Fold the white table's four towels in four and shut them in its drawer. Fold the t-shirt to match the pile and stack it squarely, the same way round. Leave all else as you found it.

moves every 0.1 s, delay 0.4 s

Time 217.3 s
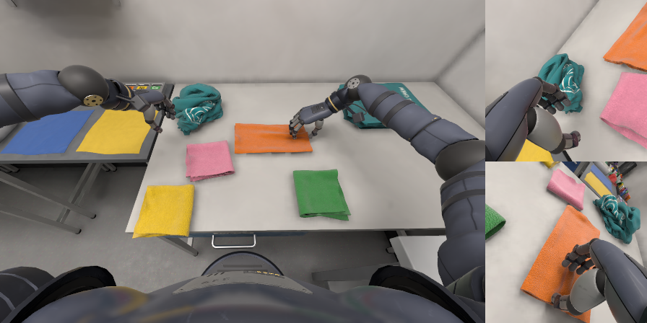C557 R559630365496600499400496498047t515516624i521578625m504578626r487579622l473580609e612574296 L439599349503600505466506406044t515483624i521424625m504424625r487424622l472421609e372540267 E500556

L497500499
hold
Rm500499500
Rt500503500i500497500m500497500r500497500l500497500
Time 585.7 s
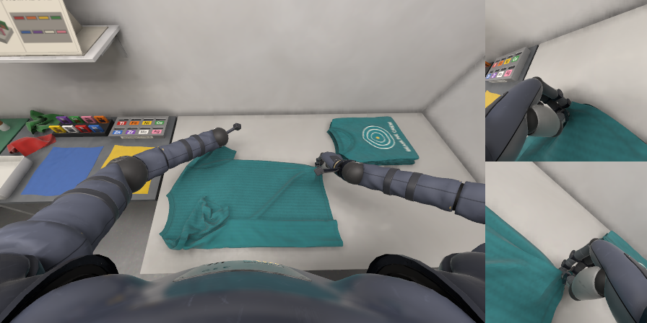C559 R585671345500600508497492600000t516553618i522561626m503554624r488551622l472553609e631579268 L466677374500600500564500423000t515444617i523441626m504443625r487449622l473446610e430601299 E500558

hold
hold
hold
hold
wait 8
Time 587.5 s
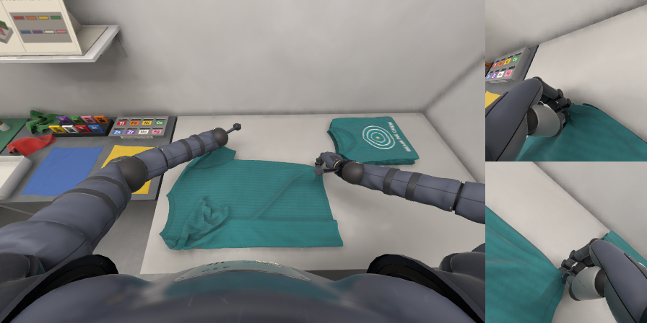C559 R585671345500600508497492600000t516553618i522561626m503554624r488551622l472553609e631579268 L465676373500600500563500423000t515444617i523441626m503443625r487449622l473447610e428601298 E500558

R501496499 L498480488501507500500e480490498
R501497498 L498480487501507500500
R500496498501500500500 L498481486501507501500
R500496498 L499482486500506501500
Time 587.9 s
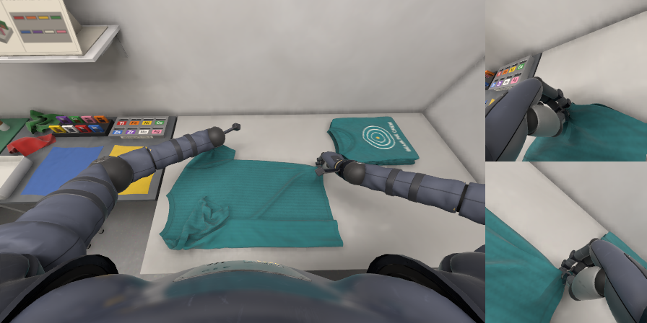C559 R586669345500600509497491600000t516553618i522561626m503554624r488551622l472553609e632578267 L465668370499600502556502417000t515444617i523441626m503443625r487449622l473447610e420599297 E500558

R501496498501500500500 L499482486500506500500
R501496498 L499482485501507500500
R500497498 L498482484501507500500
R500497498501500500500 L497483483501506500500
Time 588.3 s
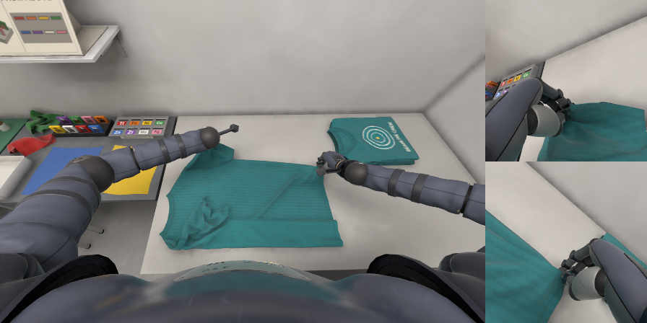C559 R586668344500599511497489599000t516553618i522561626m503554624r488551622l472553609e632577265 L464659364498600504547505412000t515444617i523441626m503443625r487449622l473447610e411595295 E500558

R500496498 L498483482501506501500
R501496498501500500500 L498484481501507501500e485490495
R501496499 L498484481501507500500
R500497498501500500500 L498485481500506500500
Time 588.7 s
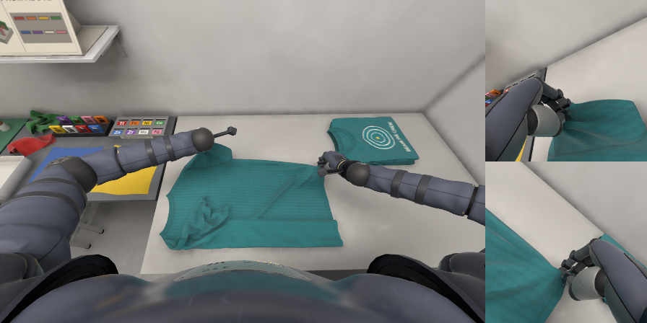C559 R586666343500599512497488599000t516553618i522561626m503554624r488551622l472553609e633576264 L464651357498600506538506408000t515444617i523441626m503443625r487449622l473447610e404593292 E500558

L499489485500505500500
R500499499 L499493490500503500500
L500497495500502500500
L500499498
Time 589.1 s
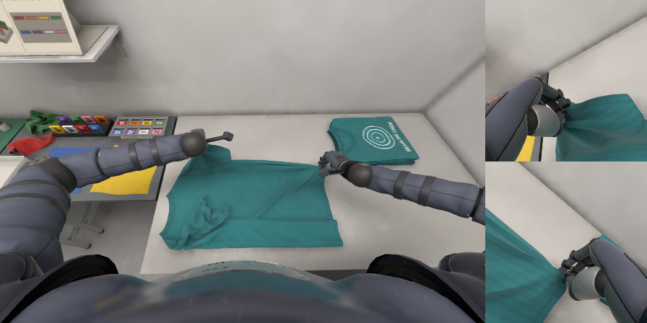C559 R586665343500599513497487599000t516553618i522561626m503554624r488551622l472553609e634576263 L463644349498600508529508405000t515444617i523441626m503443625r487449622l473447610e397589289 E500558

hold
hold
hold
hold
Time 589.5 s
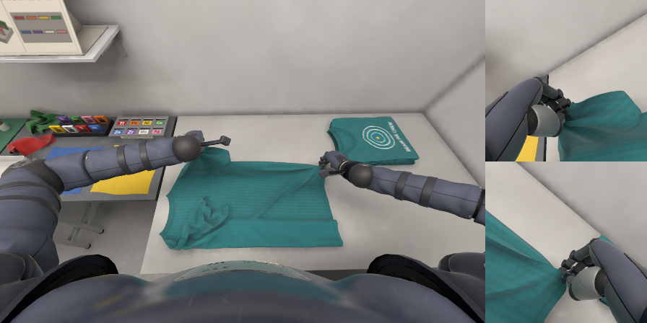C559 R586664342500599514497486599000t516553618i522561626m503554624r488551622l472553609e634575263 L463640345498600508524509403000t515444617i523441626m503443625r487449622l473447610e394587287 E500558

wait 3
R500499497501500500500 L500498495501502500500
R500498493502500500500 L500496488502503500500
R500498489503500500500 L500495481502505501500
R500499487504500500500 L500495477503506501500
R500499488504500500500 L500496476503506500500e489497490
R500499489504500500500 L500498477503507500500e489496490
